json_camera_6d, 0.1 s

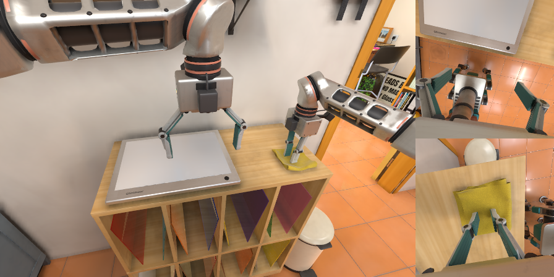R 316 63 723, 0 81 58, 25 56 -79, 30. L -8 29 442, 0 82 58, 98 -12 16, 144. Camera 1352, 0 -82 -58
{"right": {"position": [0.316, 0.063, 0.723], "rotation": [0.968, -0.147, 0.203, 0.251, 0.561, -0.789], "gripper": 0.030}, "left": {"position": [-0.008, 0.029, 0.442], "rotation": [-0.199, -0.567, 0.799, 0.980, -0.115, 0.162], "gripper": 0.144}}

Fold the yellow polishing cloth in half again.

{"right": {"position": [0.301, 0.070, 0.717], "rotation": [0.968, -0.147, 0.205, 0.252, 0.560, -0.789], "gripper": 0.030}, "left": {"position": [-0.008, 0.029, 0.443], "rotation": [-0.198, -0.567, 0.799, 0.980, -0.115, 0.162], "gripper": 0.144}}
